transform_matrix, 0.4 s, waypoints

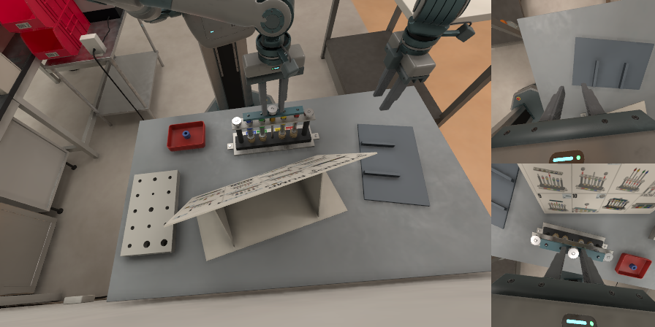R 598 -3 172, 0 0 -100, -16 -99 0, 36. L 659 312 127, 0 0 -100, 97 -25 0, 42. Camera 992 -161 659, -47 6 -88, 32 94 -10
right matrix: 0.988 -0.156 -0.001 0.598 -0.156 -0.988 -0.005 -0.003 -0.001 0.005 -1.000 0.172; gripper: 0.036
left matrix: 0.250 0.968 0.002 0.659 0.968 -0.250 -0.002 0.312 -0.002 0.002 -1.000 0.127; gripper: 0.042

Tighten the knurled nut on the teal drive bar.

right matrix: 0.622 0.783 -0.002 0.598 0.783 -0.622 -0.001 -0.004 -0.002 -0.001 -1.000 0.172
left matrix: 0.266 0.964 -0.002 0.658 0.964 -0.266 0.000 0.312 0.000 -0.002 -1.000 0.127
